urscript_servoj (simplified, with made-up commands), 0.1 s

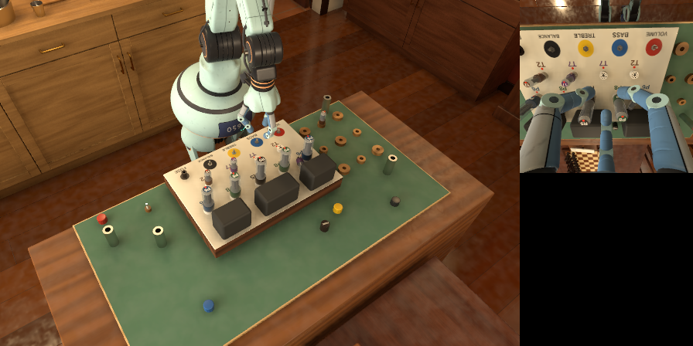R joints 16 -3 118 3 57 -76, 343 -95 205, 0 0 -100, 51 86 0, 38, tips 0 -28 147, 24 13 146, -23 13 147. Torso joints 269. Base. Camera 1014 -583 999, -52 38 -77, 57 82 3
servoj([0.2742, -0.0453, 2.0541, 0.0462, 0.9962, -1.3270])
rq_move(186)
set_thumb([0.000, -0.028, 0.147])
set_index([0.024, 0.013, 0.146])
set_middle([-0.023, 0.013, 0.147])
set_torso([0.269])
set_base([0.000, 0.000, 0.0000])

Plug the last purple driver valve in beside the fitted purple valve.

servoj([0.2450, -0.0394, 1.9471, 0.0391, 1.0964, -1.1620])
rq_move(183)
set_index([0.025, 0.014, 0.146])
set_middle([-0.024, 0.014, 0.147])
